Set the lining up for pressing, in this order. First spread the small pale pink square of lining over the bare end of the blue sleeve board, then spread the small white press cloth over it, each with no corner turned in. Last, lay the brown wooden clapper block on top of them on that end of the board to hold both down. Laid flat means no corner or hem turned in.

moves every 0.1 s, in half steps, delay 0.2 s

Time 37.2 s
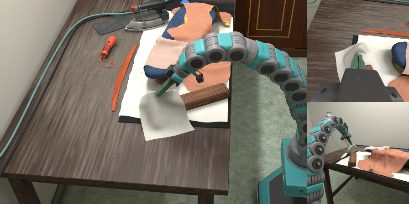C542 R479784570440579511517500599002e581747565

R466460587502524511500
R489460597503526512500
R513460601506526513500
R529450593506520513500
R533448588505512511500
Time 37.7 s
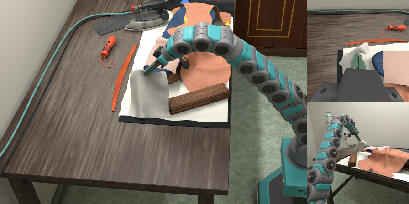C542 R470774593437574525537500593002e566753574

R534444583505506511500
R537442579507502510500
R538454578504500507500
R539474582
R537494583499502498500
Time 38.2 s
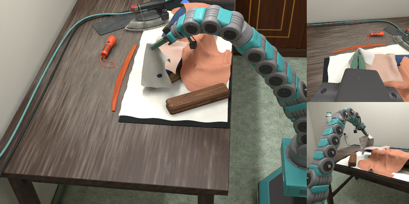C542 R478760616433566533544500590002e575747583

R538510580496502493500
R534528571494500487500
R531542566493500485500
R525552557492502484500
R524558549492502484500
